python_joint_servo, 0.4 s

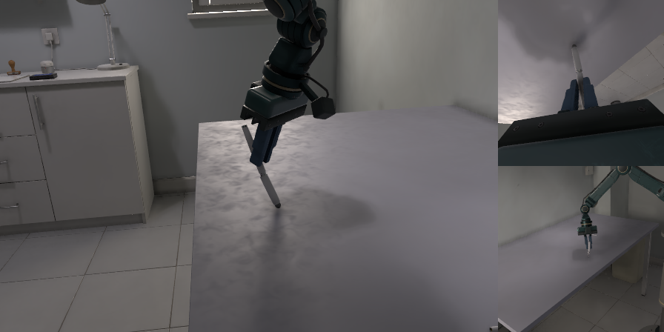R joints 23 52 89 -27 45 83, 486 -103 87, -1 36 -93, -100 -3 0, 11. Camera -33 -519 311, 72 61 -34, 63 -77 -5
arm.servo_j([0.408, 0.909, 1.560, -0.473, 0.779, 1.446])
arm.gripper.move(0.011)

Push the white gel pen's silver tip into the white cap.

arm.servo_j([0.571, 1.044, 1.371, -0.891, 0.876, 1.677])
arm.gripper.move(0.000)
